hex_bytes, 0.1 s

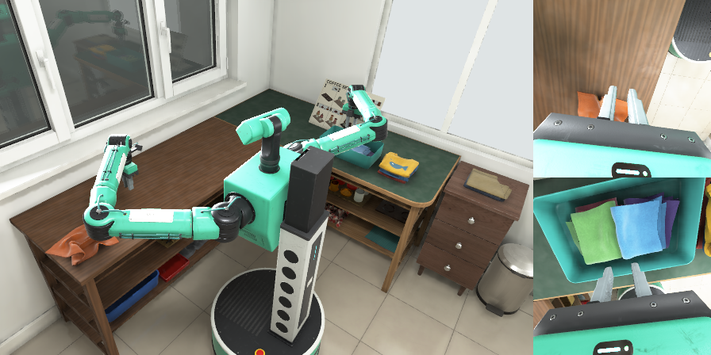R 523 1017 1883, 2 100 -1, 81 -3 -59, 30. L -530 1015 1271, 0 100 0, 79 0 -61, 18. Base. Camera 1963, 3 60 80, 100 -5 0

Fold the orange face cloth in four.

7F28007E781A7FF801BA9800800800800800800D4F800800800
